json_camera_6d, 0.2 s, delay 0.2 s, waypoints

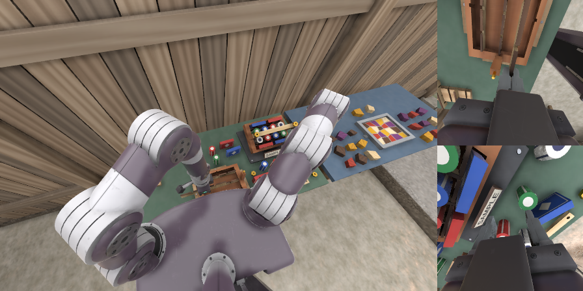R 400 35 920, 0 52 85, 88 41 -25, 57. L -69 200 735, 0 53 85, 31 81 -50, 5. Base. Camera 904, 1 -52 -85
{"right": {"position": [0.400, 0.035, 0.920], "rotation": [0.477, -0.752, 0.455, 0.879, 0.406, -0.251], "gripper": 0.057}, "left": {"position": [-0.069, 0.200, 0.735], "rotation": [0.951, -0.261, 0.164, 0.308, 0.808, -0.503], "gripper": 0.005}, "base": [0.000, 0.000, 0.000]}

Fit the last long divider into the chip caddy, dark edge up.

{"right": {"position": [0.408, 0.037, 0.923], "rotation": [0.478, -0.750, 0.457, 0.878, 0.409, -0.247], "gripper": 0.057}, "left": {"position": [-0.061, 0.200, 0.735], "rotation": [0.950, -0.265, 0.164, 0.312, 0.809, -0.498], "gripper": 0.000}, "base": [-0.016, -0.076, 0.000]}
